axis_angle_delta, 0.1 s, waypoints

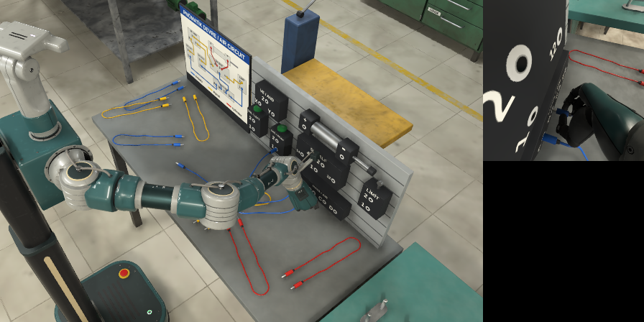R 694 -365 49, 47 35 -81, -4 -91 -41, 0, tips 17 36 106, 19 56 107, 7 45 63, -10 43 56, -22 42 51. Base. Camera -63 -973 1277, 41 53 -74, 79 -61 0

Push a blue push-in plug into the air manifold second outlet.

position: 0.4 0.1 0.1; rotation: 0.05 0.02 -1.00 0.9; thumb: 0.4 1.9 -1.1; index: 0.3 -1.8 -1.2; middle: 0.0 0.0 0.0; ring: 0.0 -0.1 0.0; little: 0.0 -0.1 0.0
base: 0.0 0.0 0.0
